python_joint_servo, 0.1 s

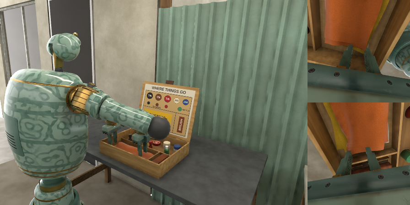R joints 66 65 -80 128 92 -97 -2, 377 -271 70, 10 0 -99, 99 9 10, 33. L joints 89 2 -106 105 101 -94 51, 346 -49 68, 9 1 -100, -99 -10 -9, 29. Torso joints 322. Base. Camera -371 -969 599, 74 63 -23, 65 -76 4
right.servo_j([1.151, 1.136, -1.402, 2.235, 1.603, -1.684, -0.033])
right.gripper.move(0.033)
left.servo_j([1.560, 0.036, -1.851, 1.833, 1.764, -1.645, 0.885])
left.gripper.move(0.029)
torso.move(0.322)
base.move(0.000, 0.000, 0.000)

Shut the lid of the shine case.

right.servo_j([1.204, 1.070, -1.392, 2.115, 1.723, -1.740, -0.079])
right.gripper.move(0.038)
left.servo_j([1.580, 0.058, -1.810, 1.787, 1.847, -1.650, 0.796])
